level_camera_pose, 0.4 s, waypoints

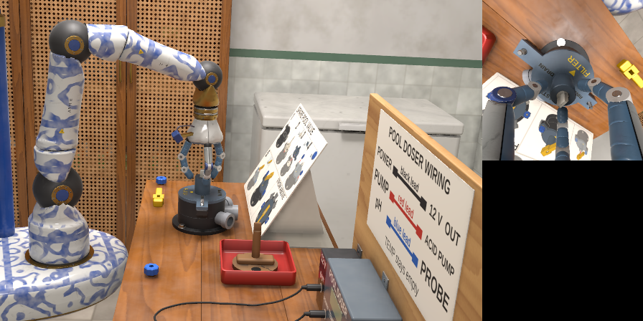R -66 534 1567, 0 100 0, -26 0 97, 50, tips 0 -33 147, 28 16 147, -29 16 147. Camera 1507, 2 30 95, 100 -6 0
R483634642500600500474500597050t500500500i500500500m500500500

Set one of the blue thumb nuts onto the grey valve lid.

R481620647499600501462499592041t500505498i493496497m506496498
